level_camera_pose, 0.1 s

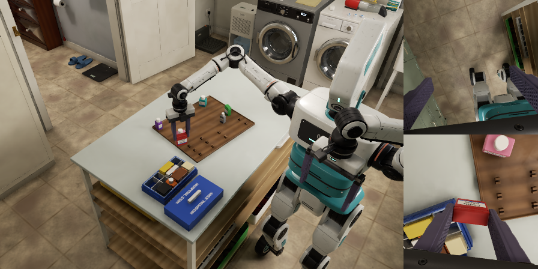R -86 1113 1252, 1 100 0, 91 -1 41, 56. L 365 777 634, 0 100 0, -67 0 74, 128. Base. Camera 1259, 1 66 75, 100 -1 0
R479778563501600500591499541056 L591694409500600500433500574128 B500500500

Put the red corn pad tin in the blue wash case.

R476778558500600500589500545046
